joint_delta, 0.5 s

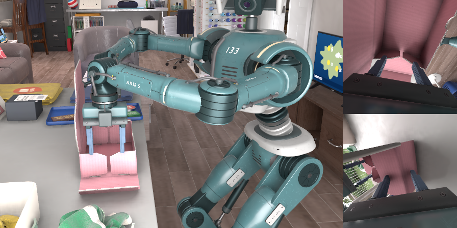R joints 97 40 -101 99 -66 49 -121, 491 -45 85, 9 61 -79, -13 -78 -61, 56. L joints 88 34 -81 83 87 -97 -49, 529 171 81, 1 0 -100, -99 15 -1, 69. Torso joints 280. Base. Camera 649 1106 485, -29 -90 -32, -95 31 0

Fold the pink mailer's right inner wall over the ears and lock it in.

R639294354491302631773484 L488497493494498509495501 B500500500
